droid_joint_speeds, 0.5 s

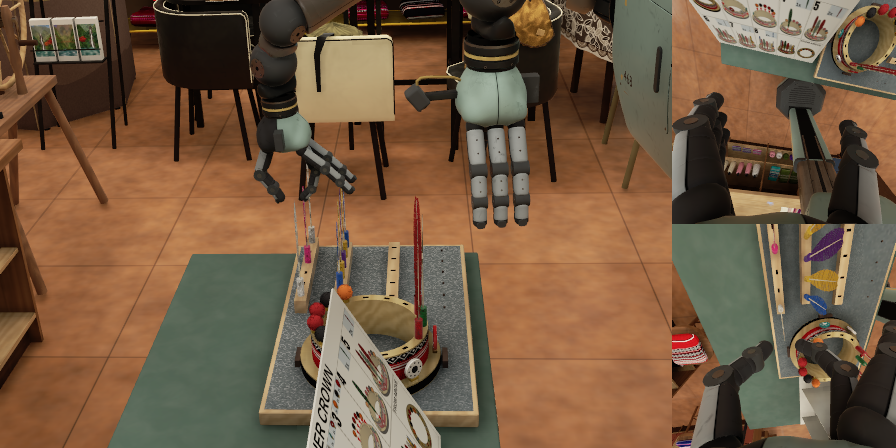R joints 108 27 -130 71 -67 27 -39, 629 -276 1039, -6 1 -100, -99 13 6, 25, tips 0 -22 145, 23 102 129, 0 21 147, -23 102 129. L joints 151 44 -121 131 -75 41 -100, 387 214 1258, 0 0 -100, 0 -100 0, 126, tips 0 76 145, 23 -74 147, 0 -74 147, -23 -74 147. Torso joints 847. Base. Camera 589 1218 1727, -2 -89 -45, -100 5 -5

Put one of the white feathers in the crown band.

[-0.16, 0.02, 0.11, -0.07, -0.01, -0.11, -0.05, 0.94, 0.000, 0.013, 0.000, 0.000, 0.000, 0.000, 0.000, -0.013, 0.000, 0.000, 0.000, 0.000, 0.00, 0.00, 0.00, 0.00, 0.00, 0.00, 0.00, 0.00, 0.000, 0.000, 0.000, 0.000, 0.000, 0.000, 0.000, 0.000, 0.000, 0.000, 0.000, 0.000, -0.001, 0.000, 0.000, 0.000]
